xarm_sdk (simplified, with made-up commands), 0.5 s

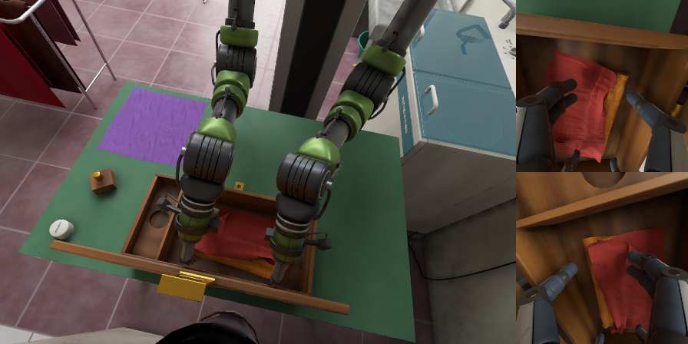R 712 -180 49, 11 -1 -99, -99 13 -11, 72, tips 0 -45 146, 12 44 147, -12 44 147. L 710 -1 51, 10 0 -99, 99 1 10, 71, tips 0 45 146, 12 -43 147, -12 -44 147. Base. Camera 833 -68 651, -48 -3 -88, -20 98 8
right.set_servo_cartesian([712.0, -180.0, 48.9, -173.8, 0.0, -97.2])
right.set_gripper_position(484)
right.move_thumb(0.0, -45.1, 145.7)
right.move_index(11.5, 43.7, 146.7)
right.move_middle(-11.5, 44.0, 146.9)
left.set_servo_cartesian([710.2, -1.4, 51.5, 174.0, -0.1, 90.5])
left.set_gripper_position(481)
left.move_thumb(0.0, 45.0, 145.7)
left.move_index(11.5, -43.4, 147.1)
left.move_middle(-11.5, -43.6, 146.9)
base.move(0.0, 0.0, 0.0)

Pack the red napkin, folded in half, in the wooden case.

right.set_servo_cartesian([707.1, -180.8, 82.0, -173.8, 0.0, -97.2])
right.set_gripper_position(535)
right.move_thumb(0.0, -49.0, 145.4)
right.move_index(11.5, 48.2, 146.4)
right.move_middle(-11.5, 48.1, 146.7)
left.set_servo_cartesian([705.0, -1.7, 84.9, 174.1, -0.1, 90.5])
left.set_gripper_position(536)
left.move_thumb(0.0, 49.0, 145.4)
left.move_index(11.5, -48.3, 146.8)
left.move_middle(-11.5, -48.2, 146.6)
base.move(0.1, -0.1, 0.0)
